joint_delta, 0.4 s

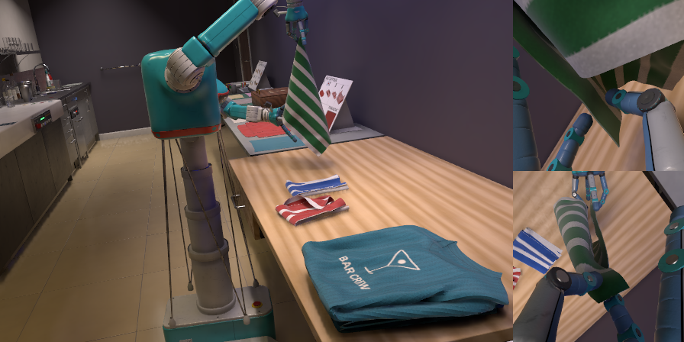R joints 125 25 -84 60 126 -91 58, 460 36 1310, 6 15 -99, 100 6 7, 0, tips 0 -4 119, 83 0 119, 0 4 120, -79 0 121. L joints 19 44 -56 123 143 33 -13, 438 91 998, 81 -58 -9, -58 -81 0, 22, tips 0 18 123, 92 0 112, 0 -17 123, -96 0 108. Torso joints 530. Base. Camera 151 -1790 1357, 5 96 -29, 99 -8 -11

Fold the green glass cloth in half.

R500500500500500500500501t500520483i503500498m500469470r500500500 L500499500499499500500494t500498500i504500496m500501500r499500500 B500500500
